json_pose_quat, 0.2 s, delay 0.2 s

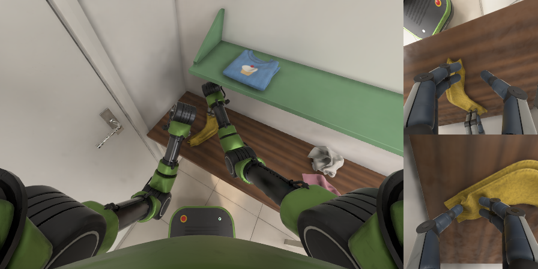R 695 -67 831, -2 1 -100, -93 37 3, 28, tips 0 -23 145, 12 22 147, -12 22 147. L 517 100 887, 5 -3 -100, 81 59 2, 34, tips 0 26 145, 12 -25 146, -12 -25 146. Base. Camera 103 0 1531, 52 0 -85, 0 -100 0
{"right": {"position": [0.695, -0.067, 0.831], "rotation": [0.006, 0.563, -0.826, -0.011], "gripper": 0.028, "thumb": [0.000, -0.023, 0.145], "index": [0.012, 0.022, 0.147], "middle": [-0.012, 0.022, 0.147]}, "left": {"position": [0.517, 0.100, 0.887], "rotation": [0.027, 0.452, 0.892, -0.002], "gripper": 0.034, "thumb": [0.000, 0.026, 0.145], "index": [0.012, -0.025, 0.146], "middle": [-0.012, -0.025, 0.146]}, "base": [0.000, 0.000, 0.000]}

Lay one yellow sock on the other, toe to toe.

{"right": {"position": [0.694, -0.068, 0.821], "rotation": [0.017, 0.554, -0.832, -0.027], "gripper": 0.029, "thumb": [0.000, -0.024, 0.145], "index": [0.012, 0.023, 0.147]}, "left": {"thumb": [0.000, 0.027, 0.145]}, "base": [0.000, 0.000, 0.001]}
